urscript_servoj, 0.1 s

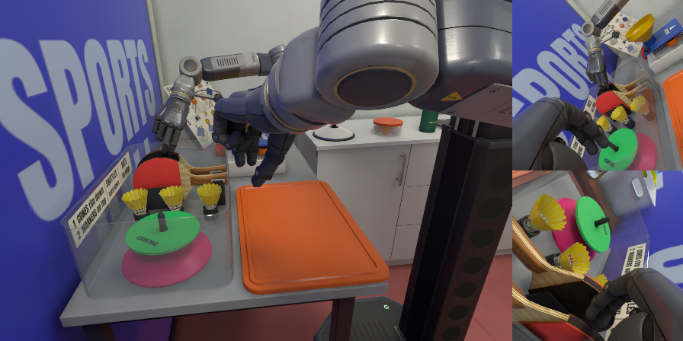R joints 29 68 -71 44 98 -60 -98, 679 -167 158, 42 0 -91, 0 100 0, 20, tips 15 30 124, 24 65 125, 6 64 125, -10 40 66, -22 39 59. L joints 78 66 -72 85 117 -77 -72, 476 292 281, 21 -31 -93, -30 88 -37, 23, tips 15 -28 125, 23 -66 126, 6 -67 125, -10 -40 66, -21 -39 60. Torso joints 690. Base. Camera 500 651 435, -7 -91 -40, -99 10 -3
servoj([0.5082, 1.1848, -1.2340, 0.7668, 1.7108, -1.0465, -1.7051]) # right
rq_move(203) # right
set_thumb([0.015, 0.030, 0.124]) # right
set_index([0.024, 0.065, 0.125]) # right
set_middle([0.006, 0.064, 0.125]) # right
set_ring([-0.010, 0.040, 0.066]) # right
set_little([-0.022, 0.039, 0.059]) # right
servoj([1.3591, 1.1570, -1.2648, 1.4824, 2.0423, -1.3482, -1.2488]) # left
rq_move(193) # left
set_thumb([0.015, -0.028, 0.125]) # left
set_index([0.023, -0.066, 0.126]) # left
set_middle([0.006, -0.067, 0.125]) # left
set_ring([-0.010, -0.040, 0.066]) # left
set_little([-0.021, -0.039, 0.060]) # left
set_torso([0.690])
set_base([0.000, 0.000, 0.0000])

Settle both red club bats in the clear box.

servoj([0.4965, 1.1636, -1.2270, 0.7400, 1.7069, -1.0343, -1.7348]) # right
set_little([-0.021, 0.039, 0.059]) # right
rq_move(192) # left
set_base([0.000, 0.000, -0.0002])
